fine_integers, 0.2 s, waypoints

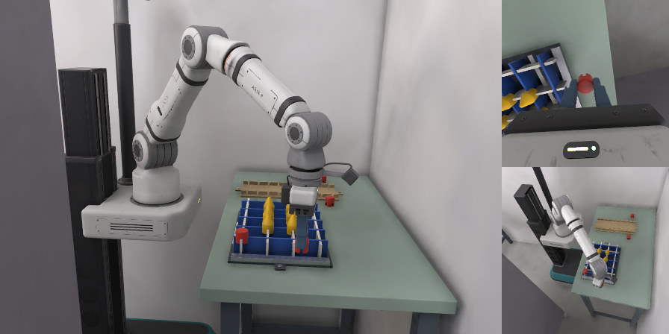R 486 -437 85, 0 0 -100, -15 -99 0, 27. Camera 423 -1237 458, -6 96 -27, 100 6 2
48580,-43707,8463,-31316,2433,-46,2683

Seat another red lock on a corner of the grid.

51189,-39524,9338,-31380,1338,-43,27
